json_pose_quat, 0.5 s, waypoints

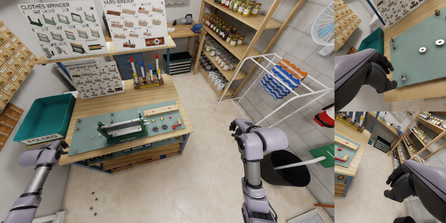R 489 -356 291, 5 -2 -100, 99 -14 5, 16, tips 15 31 124, 22 63 125, 5 62 125, -11 40 66, -27 38 59. L 450 682 91, -1 1 -100, -87 -50 0, 28, tips 15 -25 124, 22 -68 125, 5 -68 125, -11 -40 66, -27 -38 60. Base. Head 0 55. Camera 232 0 852, 57 0 -82, 0 -100 0
{"right": {"position": [0.489, -0.356, 0.291], "rotation": [0.024, 0.754, 0.656, 0.011], "gripper": 0.016, "thumb": [0.015, 0.031, 0.124], "index": [0.022, 0.063, 0.125], "middle": [0.005, 0.062, 0.125], "ring": [-0.011, 0.040, 0.066], "little": [-0.027, 0.038, 0.059]}, "left": {"position": [0.450, 0.682, 0.091], "rotation": [0.001, -0.866, 0.500, 0.004], "gripper": 0.028, "thumb": [0.015, -0.025, 0.124], "index": [0.022, -0.068, 0.125], "middle": [0.005, -0.068, 0.125], "ring": [-0.011, -0.040, 0.066], "little": [-0.027, -0.038, 0.060]}, "base": [0.000, 0.000, 0.000], "head": [0.002, 0.961]}

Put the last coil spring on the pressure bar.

{"right": {"position": [0.490, -0.356, 0.291], "thumb": [0.015, 0.031, 0.125], "index": [0.021, 0.062, 0.125], "middle": [0.005, 0.062, 0.126]}, "left": {"position": [0.461, 0.670, 0.033], "ring": [-0.011, -0.040, 0.065], "little": [-0.027, -0.038, 0.059]}}
